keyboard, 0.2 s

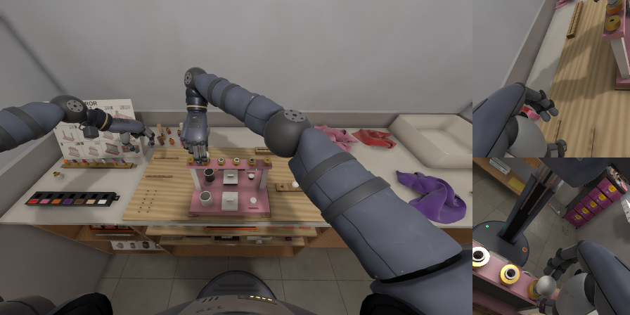R -107 386 364, -1 100 -1, -7 -1 -100, 30, tips 15 24 124, 24 69 125, 6 69 125, -10 40 66, -21 39 60. L -356 422 435, 0 100 1, -77 0 -64, 35, tips 16 -22 124, 23 -72 125, 6 -72 125, -10 -40 66, -21 -39 59. Base. Head 0 48. Camera 1455, 0 74 67, 100 0 0

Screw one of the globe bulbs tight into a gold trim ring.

L> x1
